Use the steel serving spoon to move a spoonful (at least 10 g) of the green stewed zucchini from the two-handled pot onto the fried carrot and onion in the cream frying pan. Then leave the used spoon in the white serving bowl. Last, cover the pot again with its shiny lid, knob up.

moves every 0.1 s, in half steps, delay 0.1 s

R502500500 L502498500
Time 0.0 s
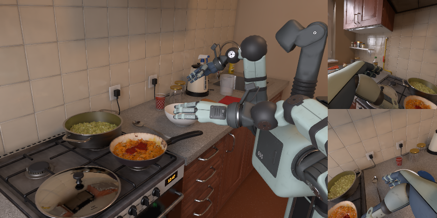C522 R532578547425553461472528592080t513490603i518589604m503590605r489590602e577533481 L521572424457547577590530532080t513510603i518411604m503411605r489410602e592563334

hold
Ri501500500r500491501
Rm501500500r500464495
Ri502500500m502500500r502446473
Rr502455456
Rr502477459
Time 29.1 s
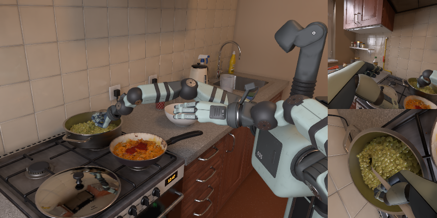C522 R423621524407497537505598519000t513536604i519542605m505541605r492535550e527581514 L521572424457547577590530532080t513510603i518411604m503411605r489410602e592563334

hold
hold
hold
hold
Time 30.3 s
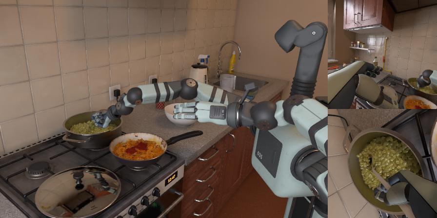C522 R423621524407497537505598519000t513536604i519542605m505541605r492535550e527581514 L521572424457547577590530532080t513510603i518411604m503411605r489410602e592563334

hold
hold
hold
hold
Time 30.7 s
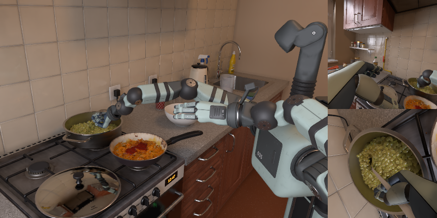C522 R423621524407497537505598519000t513536604i519542605m505541605r492535550e527581514 L521572424457547577590530532080t513510603i518411604m503411605r489410602e592563334

hold
hold
hold
hold
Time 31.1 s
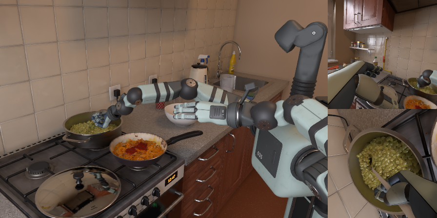C522 R423621524407497537505598519000t513536604i519542605m505541605r492535550e527581514 L521572424457547577590530532080t513510603i518411604m503411605r489410602e592563334

hold
hold
hold
hold
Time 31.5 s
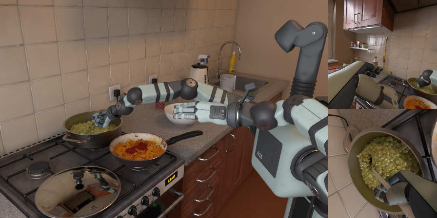C522 R423621524407497537505598519000t513536604i519542605m505541605r492535550e527581514 L521572424457547577590530532080t513510603i518411604m503411605r489410602e592563334

hold
hold
hold
hold
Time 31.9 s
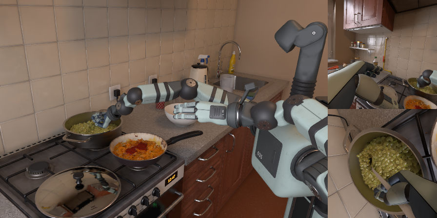C522 R423621524407497537505598519000t513536604i519542605m505541605r492535550e527581514 L521572424457547577590530532080t513510603i518411604m503411605r489410602e592563334

hold
hold
hold
hold
hold
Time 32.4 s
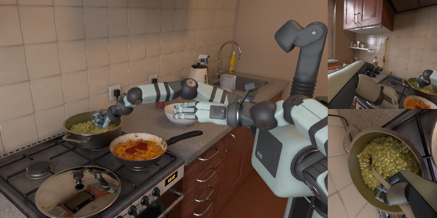C522 R423621524407497537505598519000t513536604i519542605m505541605r492535550e527581514 L521572424457547577590530532080t513510603i518411604m503411605r489410602e592563334

hold
hold
hold
hold
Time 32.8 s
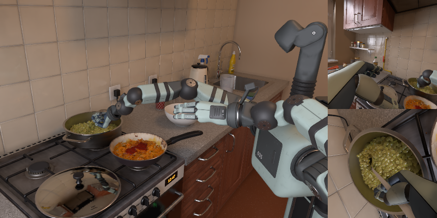C522 R423621524407497537505598519000t513536604i519542605m505541605r492535550e527581514 L521572424457547577590530532080t513510603i518411604m503411605r489410602e592563334

hold
hold
hold
hold
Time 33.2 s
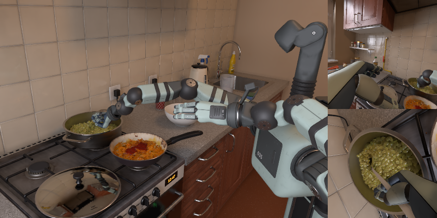C522 R423621524407497537505598519000t513536604i519542605m505541605r492535550e527581514 L521572424457547577590530532080t513510603i518411604m503411605r489410602e592563334

hold
hold
hold
hold
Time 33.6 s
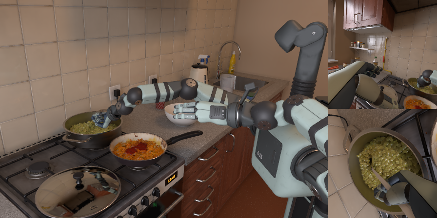C522 R423621524407497537505598519000t513536604i519542605m505541605r492535550e527581514 L521572424457547577590530532080t513510603i518411604m503411605r489410602e592563334

hold
hold
hold
hold
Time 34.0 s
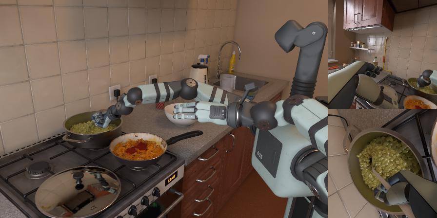C522 R423621524407497537505598519000t513536604i519542605m505541605r492535550e527581514 L521572424457547577590530532080t513510603i518411604m503411605r489410602e592563334

hold
hold
hold
hold
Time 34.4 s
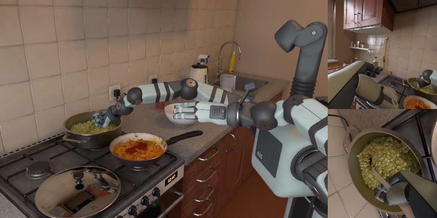C522 R423621524407497537505598519000t513536604i519542605m505541605r492535550e527581514 L521572424457547577590530532080t513510603i518411604m503411605r489410602e592563334

hold
hold
hold
hold
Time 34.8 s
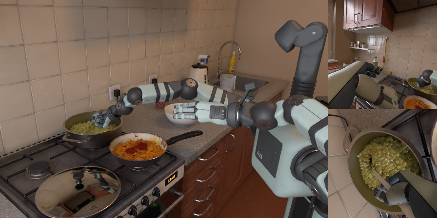C522 R423621524407497537505598519000t513536604i519542605m505541605r492535550e527581514 L521572424457547577590530532080t513510603i518411604m503411605r489410602e592563334

hold
hold
hold
hold
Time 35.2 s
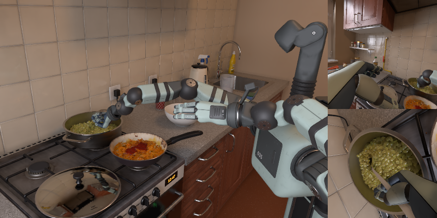C522 R423621524407497537505598519000t513536604i519542605m505541605r492535550e527581514 L521572424457547577590530532080t513510603i518411604m503411605r489410602e592563334

hold
hold
hold
hold
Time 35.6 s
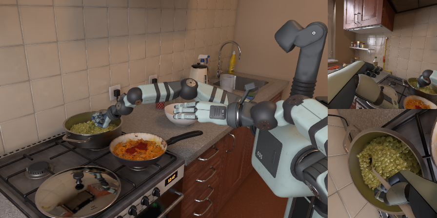C522 R423621524407497537505598519000t513536604i519542605m505541605r492535550e527581514 L521572424457547577590530532080t513510603i518411604m503411605r489410602e592563334

hold
hold
hold
hold
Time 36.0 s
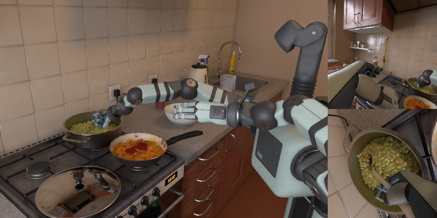C522 R423621524407497537505598519000t513536604i519542605m505541605r492535550e527581514 L521572424457547577590530532080t513510603i518411604m503411605r489410602e592563334

hold
hold
hold
hold
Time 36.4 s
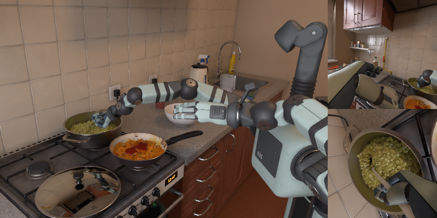C522 R423621524407497537505598519000t513536604i519542605m505541605r492535550e527581514 L521572424457547577590530532080t513510603i518411604m503411605r489410602e592563334

hold
hold
hold
hold
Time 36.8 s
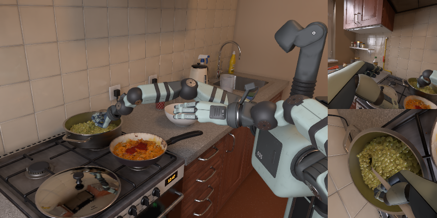C522 R423621524407497537505598519000t513536604i519542605m505541605r492535550e527581514 L521572424457547577590530532080t513510603i518411604m503411605r489410602e592563334

hold
hold
hold
hold
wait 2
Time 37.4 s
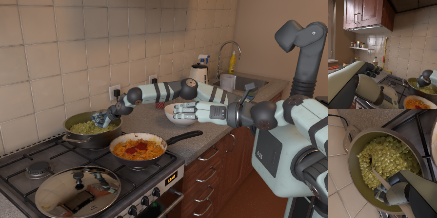C522 R423621524407497537505598519000t513536604i519542605m505541605r492535550e527581514 L521572424457547577590530532080t513510603i518411604m503411605r489410602e592563334

hold
hold
hold
hold
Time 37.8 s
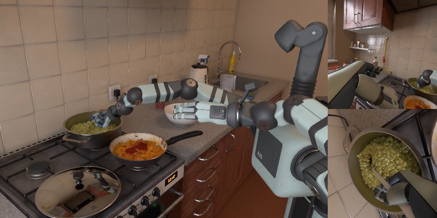C522 R423621524407497537505598519000t513536604i519542605m505541605r492535550e527581514 L521572424457547577590530532080t513510603i518411604m503411605r489410602e592563334

hold
hold
hold
R502500498500496500500
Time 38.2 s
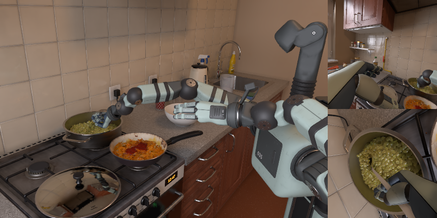C522 R423621524407497537505598519000t513536604i519542605m505541605r492535550e527581514 L521572424457547577590530532080t513510603i518411604m503411605r489410602e592563334

R502502498500490500500
R502504500500482498500i500497499
R502506500498476498500
R502506498498472498500
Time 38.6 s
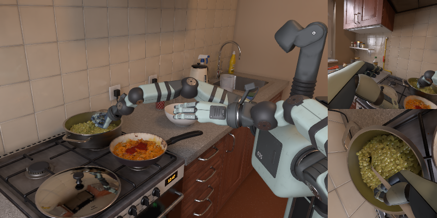C522 R423621524405498531504598519000t513536604i520542605m505541605r492535550e528580517 L521572424457547577590530532080t513510603i518411604m503411605r489410602e592563334

R501508496498470498500t501505498i499497499m500498499
R499508494498470498500t501507498
R497508495498470498500t501508497i498496498m500497498r500501499
R495508495496468497500t501509497r500501498
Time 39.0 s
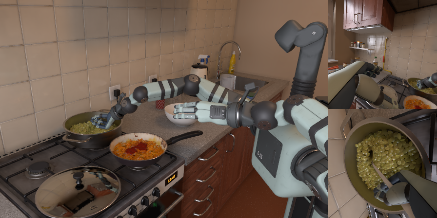C522 R422623522401500511502598519000t513536604i520541605m505541605r492535550e531580526 L521572424457547577590530532080t513510603i518411604m503411605r489410602e592563334

R494508497496468497500t501509497i498495498m500496498
R496508497494470497500t501510496i499494498
R497510495492472497500t500503499i500497499m500499500r500501499
R497510495490474497500r500500501
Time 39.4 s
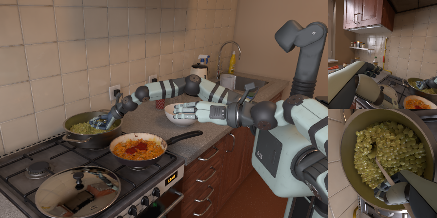C522 R420626521401502486500599515000t513537604i520542606m505541604r491536548e534583533 L521572424457547577590530532080t513510603i518411604m503411605r489410602e592563334

R497510495487476494500i499498499r500499502
R499512496483478493500t500503499i499500500m500499500
R499514496479482493500r500499502
R500518498477488492500r500499502
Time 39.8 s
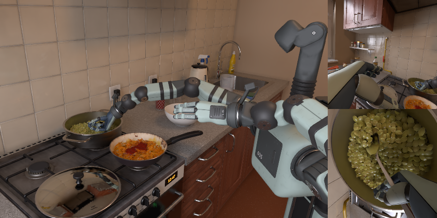C522 R419628519404503471501600507000t513535604i520540605m505541605r491535549e533586533 L521572424457547577590530532080t513510603i518411604m503411605r489410602e592563334

R500518498477494492500
R502516498481498493500i500499500
R503510496486500496500r500500501
hold
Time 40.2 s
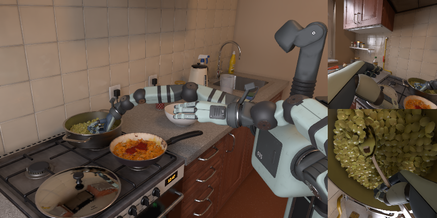C522 R419632519406503465507599491000t513535604i520541605m505541605r491534551e531591533 L521572424457547577590530532080t513510603i518411604m503411605r489410602e592563334

hold
R504498501
hold
Rr500500499
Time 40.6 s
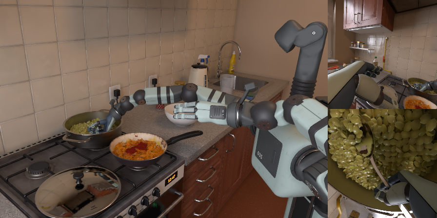C522 R419633519406503465507599488000t513535604i520542606m505541605r491535552e531592533 L521572424457547577590530532080t513510603i518411604m503411605r489410602e592563334

hold
hold
hold
hold
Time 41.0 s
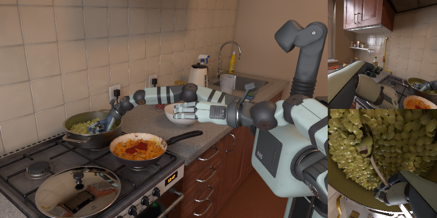C522 R419633519406503465508599488000t513535604i520542606m505541605r491535551e531592533 L521572424457547577590530532080t513510603i518411604m503411605r489410602e592563334

hold
hold
hold
Ri499498499
hold
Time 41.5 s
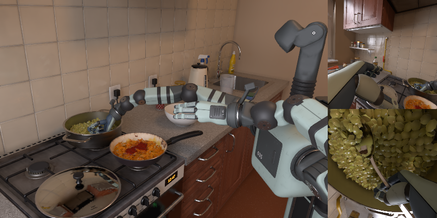C522 R419633519406503465508599488000t513535604i520542606m505541605r491535551e531592533 L521572424457547577590530532080t513510603i518411604m503411605r489410602e592563334

hold
hold
hold
hold
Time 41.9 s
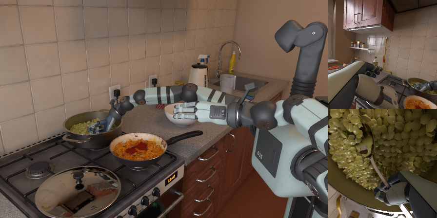C522 R419633519406503465508599488000t513535604i520542605m505541605r491535551e531592533 L521572424457547577590530532080t513510603i518411604m503411605r489410602e592563334

Ri500497499
hold
hold
hold
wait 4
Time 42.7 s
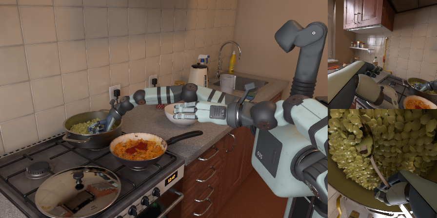C522 R419633519406503465508599488000t513535604i521541605m505541605r491535551e531592533 L521572424457547577590530532080t513510603i518411604m503411605r489410602e592563334

hold
hold
hold
hold
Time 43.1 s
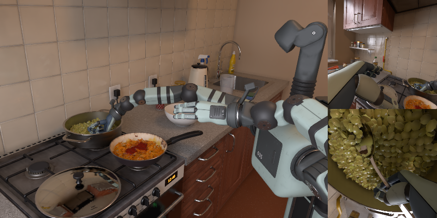C522 R419633519406503465508599488000t513535604i521541605m505541605r491535551e531592533 L521572424457547577590530532080t513510603i518411604m503411605r489410602e592563334

hold
hold
hold
hold
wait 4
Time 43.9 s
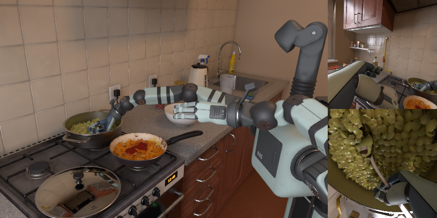C522 R419633519406503465508599488000t513535604i521541605m505541605r491535551e531592533 L521572424457547577590530532080t513510603i518411604m503411605r489410602e592563334

hold
hold
hold
hold
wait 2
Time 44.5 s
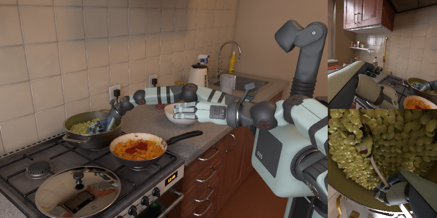C522 R419633519406503465508599488000t513535604i521541605m505541605r491535551e531592533 L521572424457547577590530532080t513510603i518411604m503411605r489410602e592563334

hold
hold
R506498501500498498500
R507498505501498496500
R508500513501498494500t500501499i499500500m500502500r500500501
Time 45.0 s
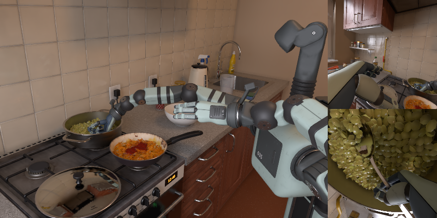C522 R419633519407504464509599489000t513535604i521541605m505541605r491535551e531592533 L521572424457547577590530532080t513510603i518411604m503411605r489410602e592563334

R511502518499498492500t500499499i499501500m500503500r500500502
R513502520499496492500t500494500i500506500m500507500r500501503
R515502521501496492500t500497501i500503500m500504501r500500503
R515502521502498490500t500495501i500506500m500506501
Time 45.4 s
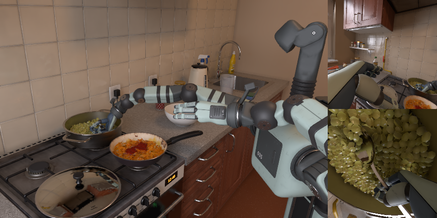C522 R421634523408509462514598489000t513533604i520544605m505545605r491535553e531592532 L521572424457547577590530532080t513510603i518411604m503411605r489410602e592563334

R515500521502502488500i500503500m500503500r500498503
R515498521502506488500t500495500i500506500m500506500r500499502
R515496519504510486500t500499500i500501500m500501500r500499501
R516494517504514486500t500497500i500504500m500503500
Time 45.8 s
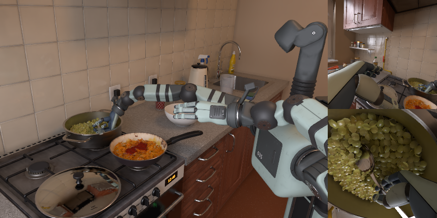C522 R423635527408516464521597490007t513529605i520548605m505549605r491534556e530591531 L521572424457547577590530532080t513510603i518411604m503411605r489410602e592563334

R516494517506516487500t500499500i500502500m500501500
R516496515506516487500t500496500i500505500m500504500
R514496514506514489500t500494500i500507500m500506500
R511496510505510493500
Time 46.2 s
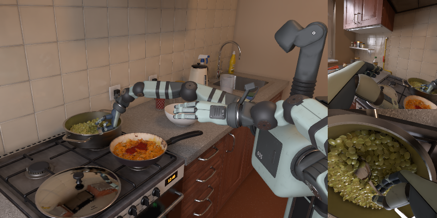C522 R425635531407527474530595490012t513527605i520552605m505552605r491533556e530588529 L521572424457547577590530532080t513510603i518411604m503411605r489410602e592563334

R509496505503506494500
R506498501i500501500m500502500
hold
hold
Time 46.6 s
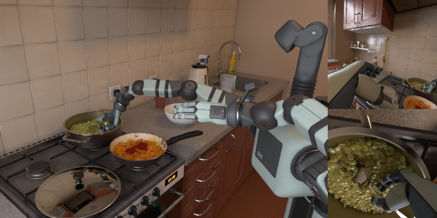C522 R427635533407531479533594491023t512522605i520558605m505557605r491533556e530587527 L521572424457547577590530532080t513510603i518411604m503411605r489410602e592563334

hold
hold
hold
hold
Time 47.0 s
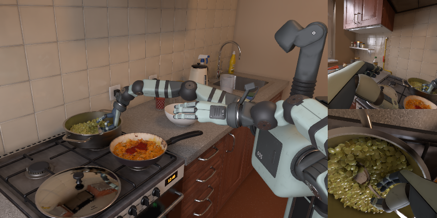C522 R426635533407531479534594491023t512521605i520558605m505557605r491533556e529587527 L521572424457547577590530532080t513510603i518411604m503411605r489410602e592563334

R503498496
hold
R504498499
Rm501501500
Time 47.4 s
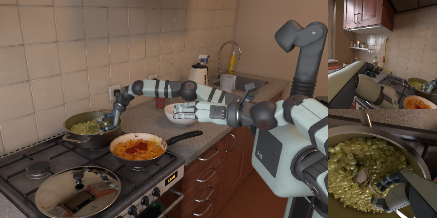C522 R426635533407531479534594491023t512521605i520558605m505558605r491533556e529587527 L521572424457547577590530532080t513510603i518411604m503411605r489410602e592563334

hold
hold
hold
hold
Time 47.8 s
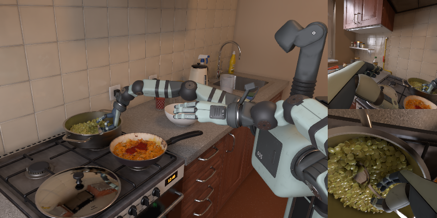C522 R426635533407531479534594491024t512521605i520558605m506558605r491533556e529587527 L521572424457547577590530532080t513510603i518411604m503411605r489410602e592563334

Rt500503500i500498500m499498500
R502498498t500505500i500495500m499495500
Rt500505500
R502498498t500502500i500497500m500497500
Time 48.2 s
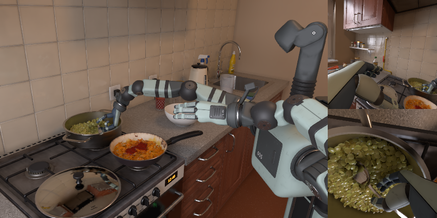C522 R426635533407531479534594491020t512523605i520556605m505556605r491533556e529587527 L521572424457547577590530532080t513510603i518411604m503411605r489410602e592563334

Rt500505499i500498500m500498499r500500499
Rt500501500m500498500
Rt500503499m500498499
Rt501506498i499497499m500497499r500500498
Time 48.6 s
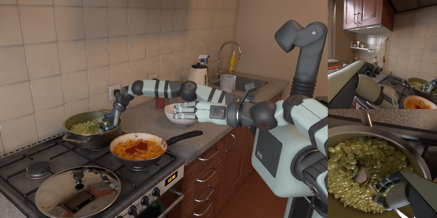C522 R426635533407531479534594491012t513528604i520552605m505553605r491533555e529587526 L521572424457547577590530532080t513510603i518411604m503411605r489410602e592563334

Rt500502500i500497500m500498500r500500501
Rt500502501i500496500m500497501r500500501
Rm500497501
Rt500503500i500495500m500496500
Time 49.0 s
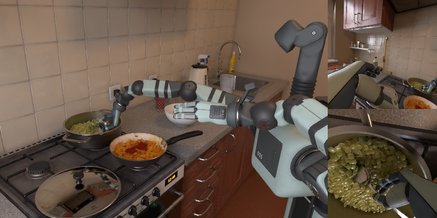C522 R426635533407531479534594491006t513531604i520550605m505550605r492533555e529587526 L521572424457547577590530532080t513510603i518411604m503411605r489410602e592563334

Rt500505500i500495500m500495500
Ri500495500m500495500
Rt500504500i500499500m500495500
Rt500503499i499498499m500499499r500500499
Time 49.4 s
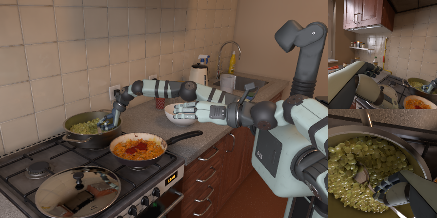C522 R426635533407531479534594491000t513533605i520546606m505546606r491533556e529587526 L521572424457547577590530532080t513510603i518411604m503411605r489410602e592563334

Rt501508496i499496498m500497497r500500498
Ri499495498r500500497
Rt501509496i499494498m500495497
Rt500509497r500500498
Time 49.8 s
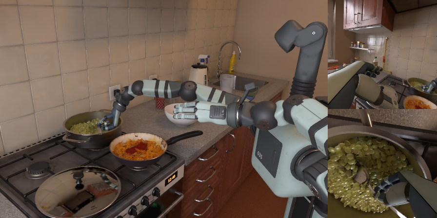C522 R426635533407531479534594491000t513534604i520545605m506545605r491534554e529587526 L521572424457547577590530532080t513510603i518411604m503411605r489410602e592563334

Rm499495498r500500498
Rr500500498
hold
Rt501509497r500500498
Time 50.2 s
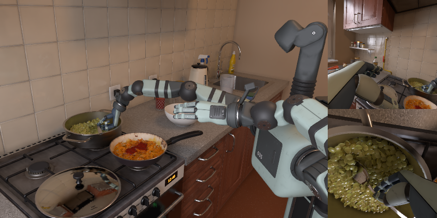C522 R426635533407531479534594491000t513534604i520545605m505545605r492534551e529587526 L521572424457547577590530532080t513510603i518411604m503411605r489410602e592563334

hold
hold
Rr500501498
hold
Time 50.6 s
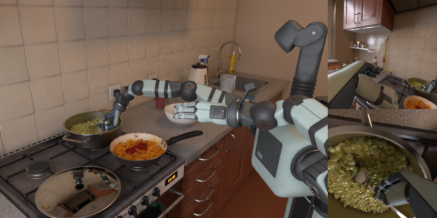C522 R426635533407531479534594491000t513534604i520545605m505545605r492534550e529587526 L521572424457547577590530532080t513510603i518411604m503411605r489410602e592563334

hold
hold
Rr500501499
hold
